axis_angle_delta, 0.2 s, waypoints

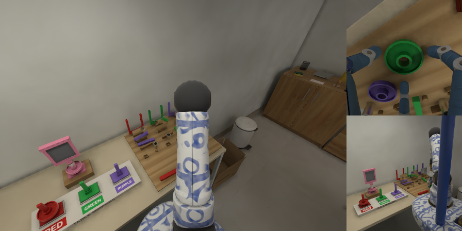R 374 -280 900, 0 0 -100, 87 49 0, 83, tips 0 -49 146, 43 25 146, -43 25 146. Base. Camera 9 101 1618, 62 -45 -65, -59 -81 0

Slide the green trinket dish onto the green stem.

position: 0.0 0.0 -1.2; rotation: -0.51 -0.85 -0.12 0.1; gripper: 8.3; thumb: 0.0 0.1 0.0; index: 0.0 0.0 0.0; middle: 0.0 0.0 0.0
base: 0.0 0.0 0.0
